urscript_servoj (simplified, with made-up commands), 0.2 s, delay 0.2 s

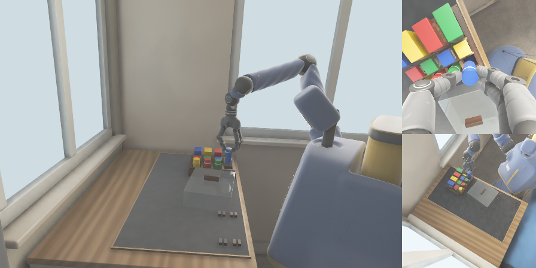R joints 148 36 -121 127 -67 41 -8, 554 -160 171, -1 1 -100, -100 -8 1, 25, tips 0 -25 176, 15 23 178, -15 23 178. Torso joints 390. Base. Camera -147 1041 672, 57 -77 -30, -79 -61 4
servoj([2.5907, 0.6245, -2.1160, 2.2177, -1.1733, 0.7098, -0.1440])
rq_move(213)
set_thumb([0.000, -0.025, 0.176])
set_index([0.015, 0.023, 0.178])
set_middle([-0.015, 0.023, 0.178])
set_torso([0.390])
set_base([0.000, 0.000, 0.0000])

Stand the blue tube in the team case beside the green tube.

servoj([2.5682, 0.6313, -2.1259, 2.2402, -1.1657, 0.6726, -0.1327])
rq_move(237)
set_thumb([0.000, -0.010, 0.171])
set_index([0.015, 0.012, 0.175])
set_middle([-0.015, 0.011, 0.174])
set_base([0.000, 0.000, -0.0002])
